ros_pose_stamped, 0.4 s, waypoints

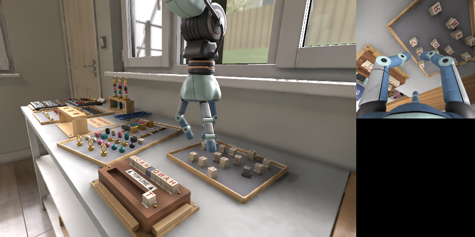R 532 -23 846, 1 0 -100, 37 -93 1, 87, tips 0 -21 146, 18 10 147, -97 56 127. Base. Camera 183 -297 1003, 69 68 -25, 71 -71 2
pose: {position: {x: 0.5318, y: -0.0229, z: 0.8459}, orientation: {x: 0.982, y: 0.186, z: 0.003, w: 0.002}}
gripper: {position: 0.0866}
thumb: {thumb_x: 0.0000, thumb_y: -0.0207, thumb_z: 0.1465}
index: {index_x: 0.0180, index_y: 0.0104, index_z: 0.1470}
middle: {middle_x: -0.0975, middle_y: 0.0560, middle_z: 0.1269}
base: {forward: 0.0000, left: 0.0000, turn_left: 0.000}

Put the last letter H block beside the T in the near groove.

pose: {position: {x: 0.6666, y: 0.0282, z: 0.8242}, orientation: {x: 0.999, y: -0.035, z: 0.020, w: -0.004}}
index: {index_x: 0.0180, index_y: 0.0106, index_z: 0.1469}
middle: {middle_x: -0.0978, middle_y: 0.0557, middle_z: 0.1263}
